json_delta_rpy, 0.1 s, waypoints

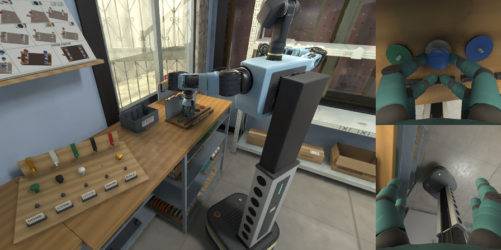R 347 -302 270, 0 0 -100, -68 -73 0, 112, tips 19 -66 131, 19 66 131, -19 66 131, -19 -66 131. L 528 144 54, 0 0 -100, 26 -97 0, 28, tips 19 22 131, 19 -22 131, -19 -9 127, -19 10 127. Base. Camera -462 758 676, 73 -45 -52, -52 -85 0

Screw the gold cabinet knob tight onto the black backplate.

{"right": {"position": {"x": 0.3, "y": -0.1, "z": 0.0}, "rotation": {"roll": -0.2, "pitch": -0.3, "yaw": -0.3}, "index": {"index_x": 0.0, "index_y": -0.1, "index_z": 0.0}, "middle": {"middle_x": 0.0, "middle_y": -0.1, "middle_z": 0.0}, "ring": {"ring_x": 0.0, "ring_y": 0.1, "ring_z": 0.0}}, "left": {"position": {"x": 2.5, "y": 15.1, "z": -0.6}, "rotation": {"roll": 0.0, "pitch": 0.3, "yaw": -47.9}, "grip": 0.11, "thumb": {"thumb_x": 0.0, "thumb_y": -13.0, "thumb_z": -3.5}, "index": {"index_x": 0.0, "index_y": 19.5, "index_z": -7.0}, "middle": {"middle_x": 0.0, "middle_y": 5.1, "middle_z": -2.0}, "ring": {"ring_x": 0.0, "ring_y": -5.1, "ring_z": -2.0}}, "base": {"forward": 0.1, "left": 0.2, "turn_left": 0.0}}
